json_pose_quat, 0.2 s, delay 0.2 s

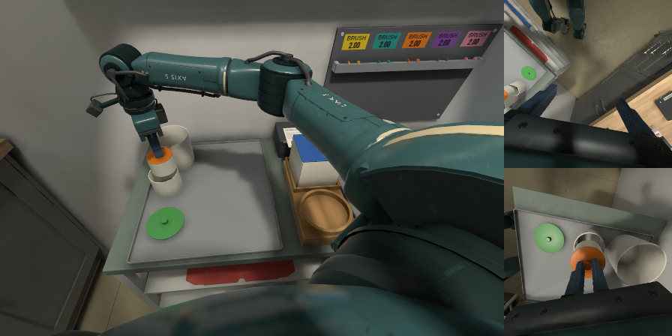R 576 -149 1001, 0 0 -100, 98 -19 0, 14. L 331 279 1273, 0 0 -100, 0 100 0, 110. Base. Head -40 45. Camera 91 -52 1372, 54 -46 -71, -65 -76 0
{"right": {"position": [0.576, -0.149, 1.001], "rotation": [0.001, -0.772, -0.635, 0.002], "gripper": 0.014}, "left": {"position": [0.331, 0.279, 1.273], "rotation": [0.000, 0.000, 1.000, 0.000], "gripper": 0.110}, "base": [0.000, 0.000, 0.000], "head": [-0.702, 0.787]}

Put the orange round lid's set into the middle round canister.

{"right": {"position": [0.582, -0.143, 0.976], "rotation": [0.000, -0.772, -0.635, 0.001], "gripper": 0.000}}
